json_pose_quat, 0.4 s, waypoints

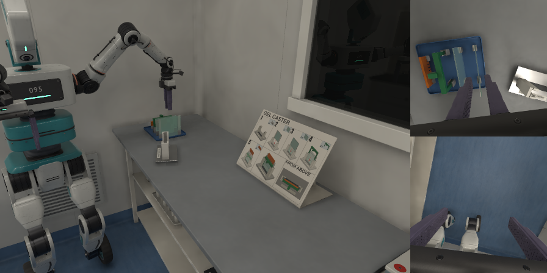R 417 -141 267, 0 0 -100, 0 -100 0, 128. L 94 665 192, 0 0 -100, 99 -14 0, 26. Base. Camera 1503 -195 685, -72 58 -38, 63 78 0
{"right": {"position": [0.417, -0.141, 0.267], "rotation": [0.000, -1.000, 0.000, 0.000], "gripper": 0.128}, "left": {"position": [0.094, 0.665, 0.192], "rotation": [0.002, -0.755, -0.656, 0.000], "gripper": 0.026}, "base": [0.000, 0.000, 0.000]}

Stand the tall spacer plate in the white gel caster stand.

{"left": {"position": [0.089, 0.670, 0.123], "rotation": [0.001, -0.760, -0.650, 0.001]}}
